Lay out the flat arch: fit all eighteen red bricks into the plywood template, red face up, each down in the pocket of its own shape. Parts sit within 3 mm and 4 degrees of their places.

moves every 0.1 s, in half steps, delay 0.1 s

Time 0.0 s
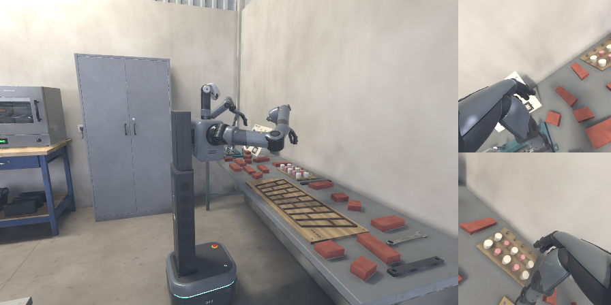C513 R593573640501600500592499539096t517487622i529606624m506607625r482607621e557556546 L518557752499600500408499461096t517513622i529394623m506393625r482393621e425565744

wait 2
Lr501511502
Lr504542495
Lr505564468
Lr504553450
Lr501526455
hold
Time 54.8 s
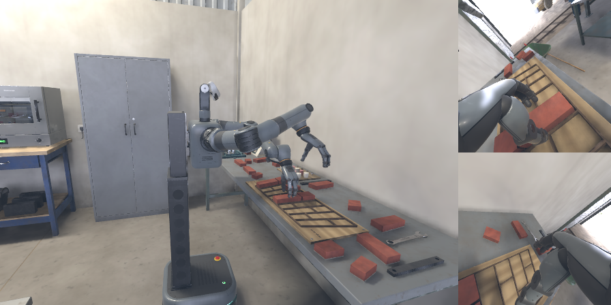C513 R599573516500600500574500433096t517487622i529606623m506607625r482607621e517542472 L575620536501600500473500596059t517491624i527416624m506416625r487459561e532552638

L473458589501530502500t500502500r500500504
L468478606501536502500
L467492615501540502500e479508598
L466498617501540502500r500500501
L464500618501540502500
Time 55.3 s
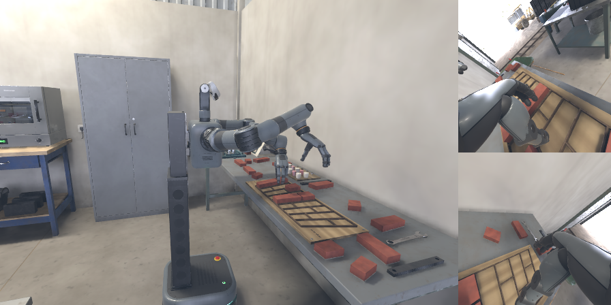C513 R600573516500600500574500433096t517487622i529606623m506607625r482607621e517542472 L567612562501600500503500600063t517493624i527413624m506413625r487460566e530549662

L463502620501542502500
L465502620503542501500e459510577
L465502620503542501500e457502567
L465502620503542503500e456500564
L464502618501540504500e454500558
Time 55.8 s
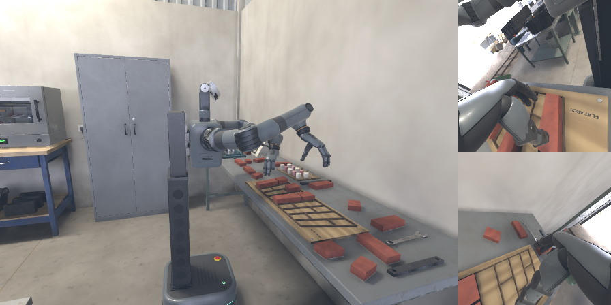C513 R600573516500600500574500433096t517487622i529606623m506607625r482607621e517541472 L558612594502600500540500592064t517493624i527413624m506413625r487460567e519552684

L465502620501540504500
L464500618503542501500
L465502620503542501500
L465502620503542501500e452490540
L465502620503540501500e451482536
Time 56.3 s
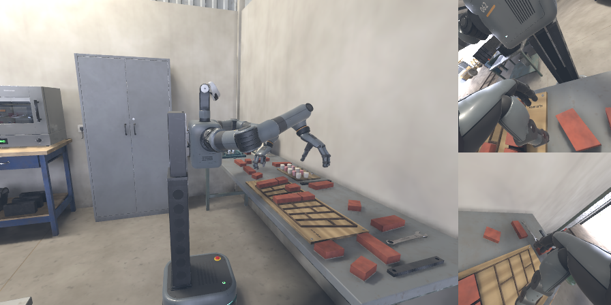C513 R599573516500600500574500433096t517487622i529606623m506607625r482607621e517542472 L548612626501600500571499570064t517493624i527413624m506413625r487460567e505552699

L465502620501540504500e452482531
L465504615501540504500
L466508611503538501500
L471520601503534501500
L475530587503530501500
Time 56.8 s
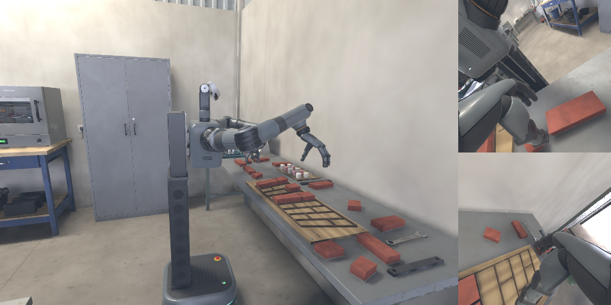C513 R599573516500600500574500433096t517487622i529606623m506607625r482607621e517542472 L539613657501600499591499541064t517493624i527413624m506413625r487460567e491548708

L483542561503522501500
L489548535501512502500
L495534516
L499512504502502499500
hold
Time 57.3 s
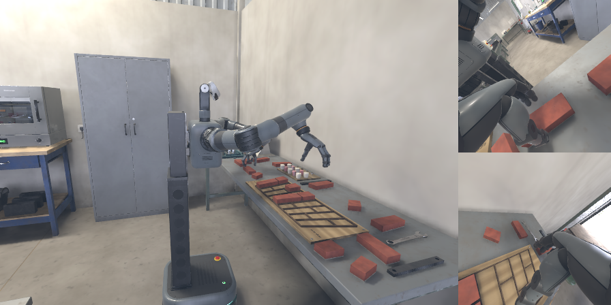C513 R600573516500600500574500433096t517487622i529606623m506607625r482607621e517542472 L536622669500600500596500528064t517493624i527413624m506413625r487460567e485551710

hold
L497518499500498500500t500498500i500502500m500502500e504500499
L497536497t500495500i500503500r500500499
L497538499t500498500m500502500r500500501
L498532501t500494500i499507500m500507500r500500501
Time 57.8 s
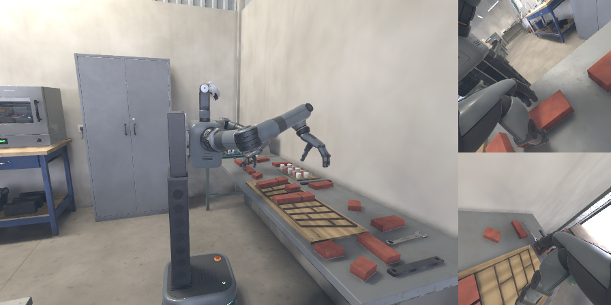C513 R599573516500600500574500433096t517487622i529606623m506607625r482607621e517542472 L535627668500600500596500528059t517491624i527415624m506415625r487460566e486552710

L500518500t500490500i499511500m500512500r500500501
Lt500494500i500503500m500503500r500500499
Lt501486498i500506499m500505498r500500497
L500500500t501478496i499509499m500507497
L498496501m500509498r500500497
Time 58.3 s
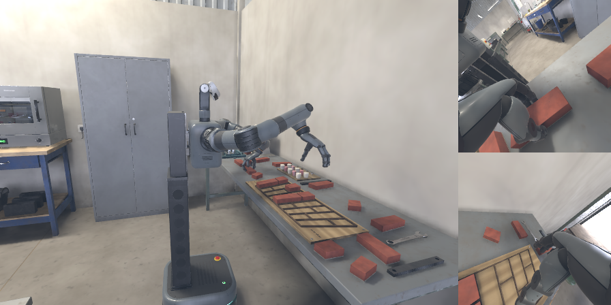C513 R599573516500600500574500433096t517487622i529606623m506607625r482607621e517542472 L535631668500600500596500528046t517484624i526422624m506421624r487460565e487554710

L497472499t501477495i499513498m500512497r500500497
L501444496500498500500t502477495i499514498m500513497r500500497
L506426479500490500500r500500497
L511424458500480500500r500500497
L518440430500468500500e522482490
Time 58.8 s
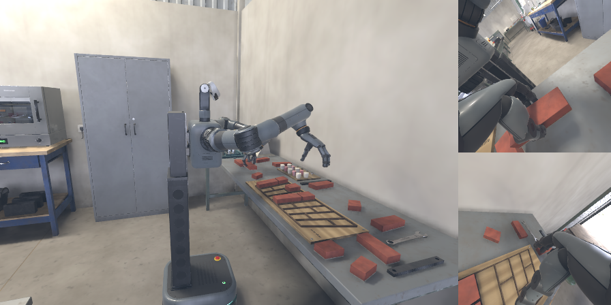C513 R599573516500600500574500433096t517487622i529606623m506607625r482607621e517542472 L536619665500600500594500533044t516483624i526423625m506422624r487460561e486550710

L527464406500458500500r500499497e537490483
L533482392498452501500
L533492387498448501500
L533496385498446501500t503476495r500499499
L532498383497446499500e541510478
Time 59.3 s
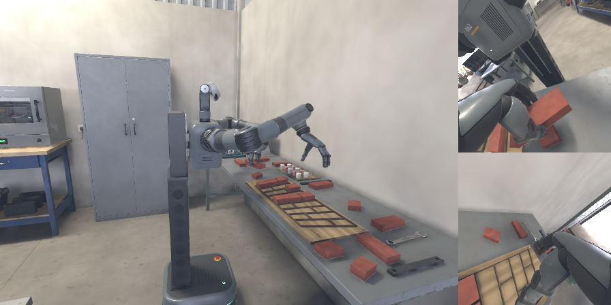C513 R600573516500600500574500433096t517487622i529606623m506607625r482607621e517542472 L544612639500600501573500569044t516483624i526423625m506422624r487459558e495549706

L534498383499446498500e543504472
L534498383499446498500e545504470
L534498383497444499500e542504469
L535496385497444499500e545498464
L535498385497446499500e550490453
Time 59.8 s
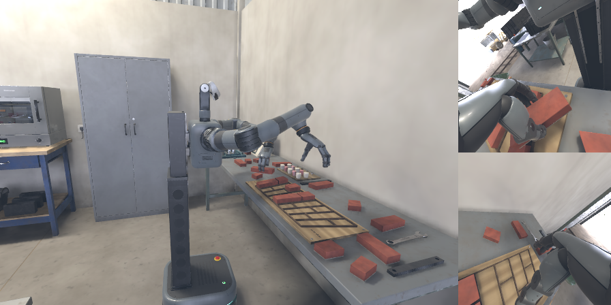C513 R600573516500600500574500433096t517487622i529606623m506607625r482607621e517541472 L553612607499600501529499596044t516483624i526423625m506422624r487458557e507551698

L532498383497448497500e550484447
L532498383499448496500
L531500386499448496500
L532504394497450497500
L527510406497456499500
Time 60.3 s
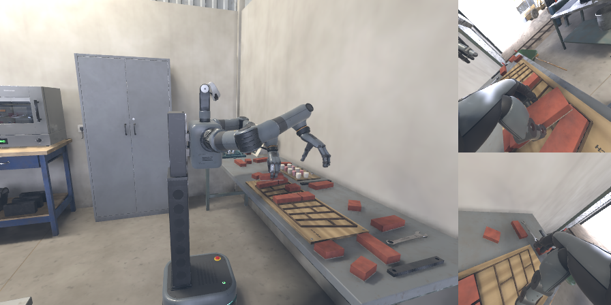C513 R600573516500600500574500433096t517487622i529606623m506607625r482607621e517542472 L562613577499600501481499598044t517483624i526423625m506422624r487458557e520547682

L520522430497468499500
L514528453499478496500
L507520477499488496500
hold
hold
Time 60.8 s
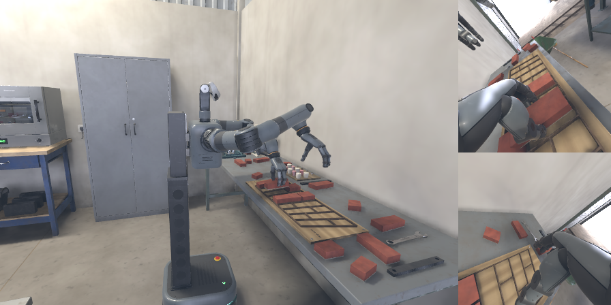C513 R600573516500600500574500433096t517487622i529606623m506607625r482607621e517542472 L566618563499600500459499591044t517483624i526423625m506422624r487458557e527551668

hold
L500518500
L500536500498500501500
L500536500
L501528502t503482497i499510499m500509499r500499499
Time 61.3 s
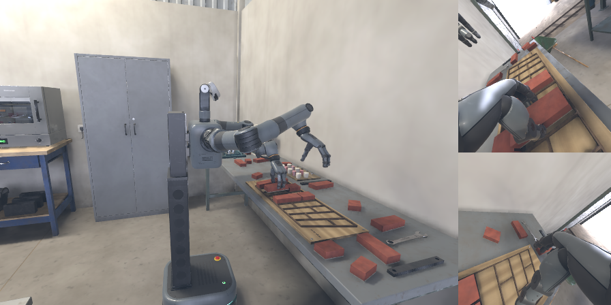C513 R600573516500600500574500433096t517487622i529606623m506607625r482607621e517542472 L566623563499600499459500591044t517483624i526423625m506422624r487458557e527554668

L499522503t501494500i500503500m500503500r500500499
L498516501t500501500i500499500m500499500r500501500
L500508500t499501500i500499500r500501501
Lt499501500i500498500m500498500
Lt500501500i500498500m500497500
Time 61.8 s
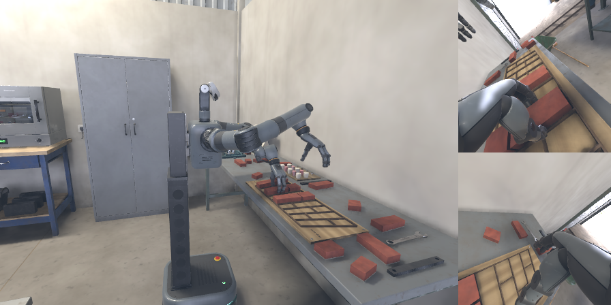C513 R599573516500600500574500433096t517487622i529606623m506607625r482607621e517542472 L566628563500600499459501591048t517486624i526421625m506421624r487458557e527557668

Lt500503500i500497500m500496500
L500496500i500497500
L498470501t500506500i500496500m500496500r500501504
L496442508500504500500t500503500i500498500m500499500r500501505e498456511
Re500494500 L489434535502518499500t500507500i501493500m500494500r500501506e488442532
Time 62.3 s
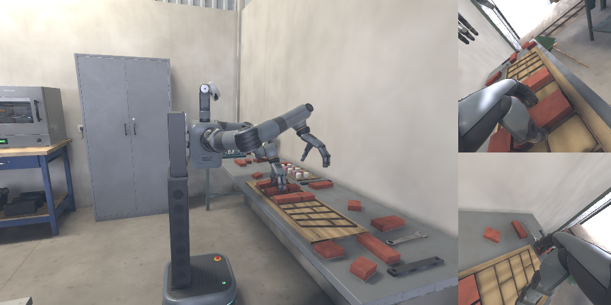C513 R600573516500600500574500433096t517487622i529606623m506607625r482607621e517542472 L566624563500600499460501592057t517490624i527417625m506416625r487459559e527556668

L482440565502534499500t500511500i501489500m500489500r500500505
L475460595500548500500t500514500i501486500m500486500r500500504
L471478613500558500500
L468492623503564501500
L467498625503568501500m500499500r500500501
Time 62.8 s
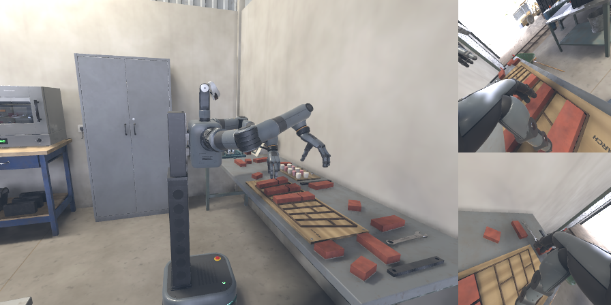C513 R599573516500600500574500433096t517487622i529606623m506607625r482607621e517541472 L561612586501600500498500600087t516505624i528402625m506402625r487459566e519547684

L468500623501568502500
L469502625501566502500e461510541
L469504625503566503500e467504532
L469506620503564503500e470502525
L472516609503558501500e474500522
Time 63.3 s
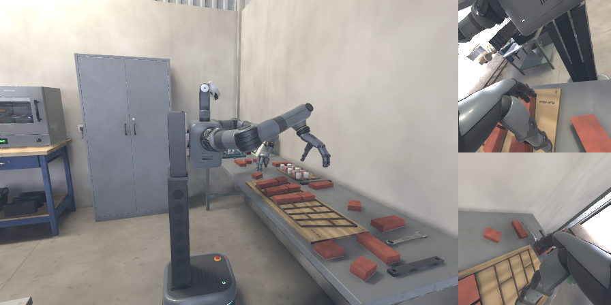C513 R599573516500600500574500433096t517487622i529606623m506607625r482607621e517541472 L552612619501600499557500582088t517506624i528401625m506401625r487460567e507551697

L477528594503550501500
L485542567503534503500
L490550539503520503500
L496534518503510501500
L498512505500504500500
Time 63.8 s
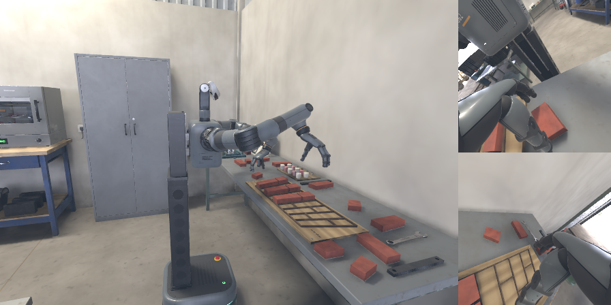C513 R599573516500600500574500433096t517487622i529606623m506607625r482607621e517541472 L547622637500600500580500559088t517506624i528401625m506401625r487460567e502554701

hold
hold
L497520499t500499500i500502500m500502500
L497538499t500498500i500501500
L499540498t500491502i500504501m500505500r500500498
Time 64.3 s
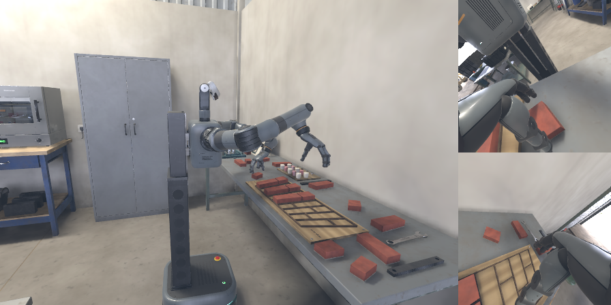C513 R599573516500600500574500433096t517487622i529606623m506607625r482607621e517541472 L547625637500600500581500559086t517505624i528403625m506402625r487460567e502555701

L500532500t500497500i500503500r500501500
L498518501t500493499i499509500m500509500
Lt500495498i499509499m500505500r500500501
Lt500494499i499508500m500505500
Lt500499501i500499500m500502500
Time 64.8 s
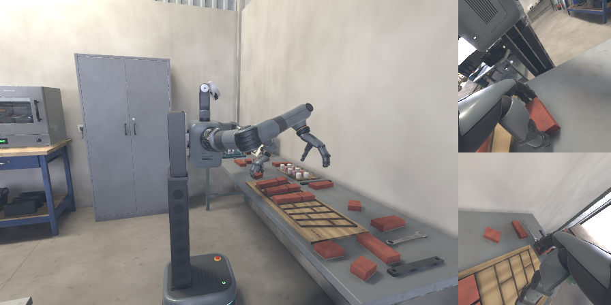C513 R599573516500600500574500433096t517487622i529606623m506607625r482607621e517541472 L547631637500600500581500559071t517498624i527411625m506410625r487460567e502558701

Lt501490502i500502501m500505500r500500498
Lt501481501i500506501m500509499r500500497
Lt501480500i499508500
Li499508500m500510499r500500497
L500498500i499509500r500500497
hold
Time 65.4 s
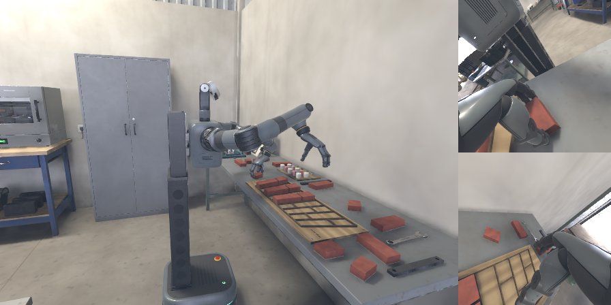C513 R599573516500600500574500433096t517487622i529606623m506607625r482607621e517541472 L547631638500600500581500559069t517496625i527410625m506411625r487460563e502558701

Lr500500497
hold
L500482500e504482499
L500454500r500499498e499474503
L503432490500488500500e494468506
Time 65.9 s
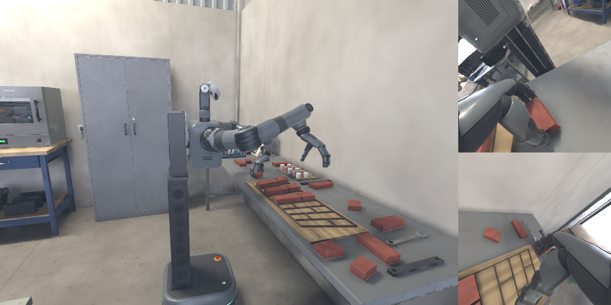C513 R600573516500600500574500433096t517487622i529606623m506607625r482607621e517542472 L547628638500600500581500559069t517496625i527411625m506411625r487460559e502557701

L511426475501466502500
L518438460501448502500r500499498
L526458451500434500500
L528480446500428500500
L529490444498426501500e493488504
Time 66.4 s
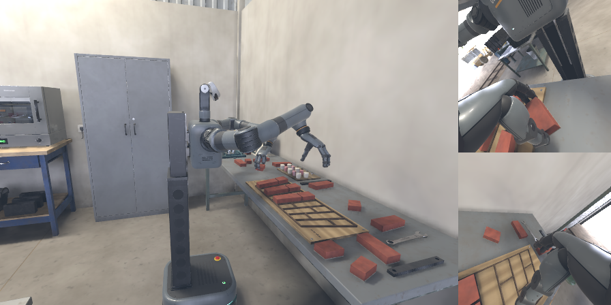C513 R600573516500600500574500433096t517487622i529606623m506607625r482607621e517542472 L552613628500600501549499587069t517496625i527411625m506411625r487458557e500550702

L527496444498426501500e491482505
L526500445499426498500
L520500442499426498500
L517500444499428498500
L513500445499430498500
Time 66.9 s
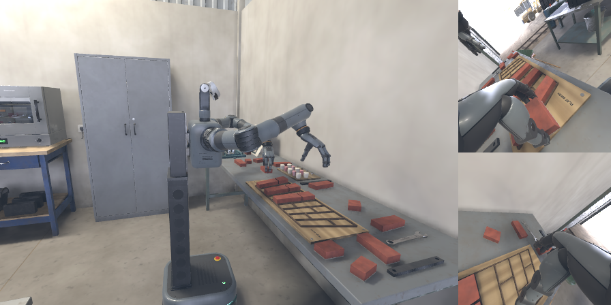C513 R599573516500600500574500433096t517487622i529606623m506607625r482607621e517541472 L559612613499600501482499598069t517496625i527411625m506411625r487458556e500546703

L506498443499432498500e514516493
L501498442499432498500e522544490
Re500500500 L500500443499430496500e532552476
L496500440499426496500e546552461
L491498437497426499500e555552445
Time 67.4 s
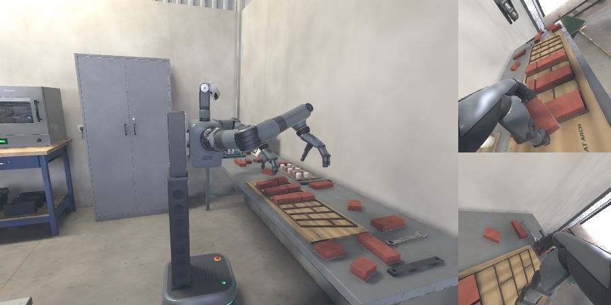C513 R599573516500600500574500433096t517487622i529606623m506607625r482607621e517541472 L560612598499600501426498567069t517496625i527411625m506411625r487458556e505551699

L489498436499426498500e564546427
L487500437501426497500e570534408
L485506437501426497500e568530395
L486508439499428498500e560516384
L485514444501434497500e547516389
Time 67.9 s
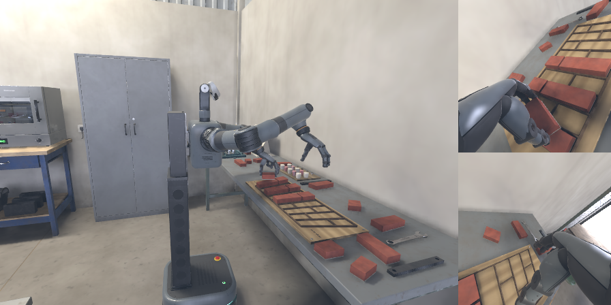C513 R600573516500600500574500433096t517487622i529606623m506607625r482607621e517542472 L557613582499600499400499504069t517496625i527411625m506411625r487458556e522562678

L488524458502450499500e528524408
L490528470502466499500e514524436
L495516487500484500500
hold
hold
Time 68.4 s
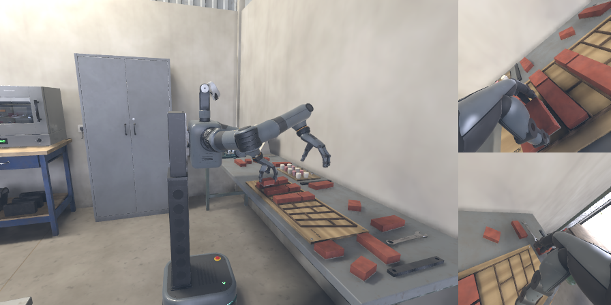C513 R600573516500600500574500433096t517487622i529606623m506607625r482607621e517542472 L555618573500600499405500470069t517496625i527411625m506411625r487458556e529567657

hold
L498500501
hold
L499514498502500499500
L498532494504500501500
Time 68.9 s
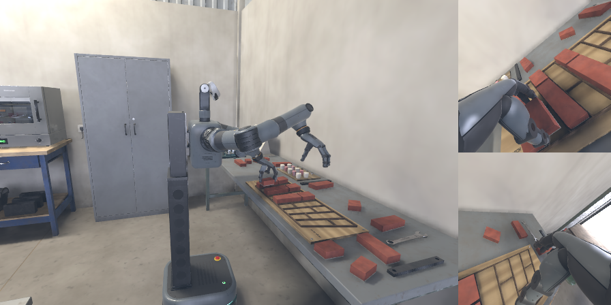C513 R600573516500600500574500433096t517487622i529606623m506607625r482607621e517542472 L554618573500600500405500470069t517496625i527411625m506411625r487458556e529567658

L498536494504500501500
L499532496t502484500i500508500m500509499r500499500
L499524498t501493500i500503500m500504499
L498520501t500501500i500499500m500499500r500501500
L498512501r500501500
